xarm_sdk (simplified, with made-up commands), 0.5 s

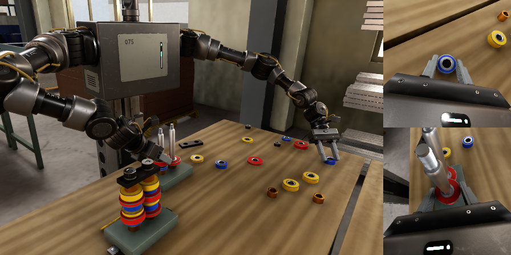R 369 -108 90, -11 73 -67, 99 15 0, 59. L 706 474 21, 60 -43 -67, -59 -81 -1, 43. Base. Camera 1010 -574 518, -67 64 -37, 68 73 2
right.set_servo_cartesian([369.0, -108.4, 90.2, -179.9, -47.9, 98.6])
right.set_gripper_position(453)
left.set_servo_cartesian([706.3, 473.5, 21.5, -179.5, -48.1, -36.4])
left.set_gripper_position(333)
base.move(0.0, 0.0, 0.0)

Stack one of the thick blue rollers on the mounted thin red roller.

right.set_servo_cartesian([369.6, -111.4, 85.9, -179.9, -47.9, 98.6])
right.set_gripper_position(553)
left.set_servo_cartesian([705.0, 471.7, 25.2, -179.5, -48.0, -36.5])
left.set_gripper_position(257)
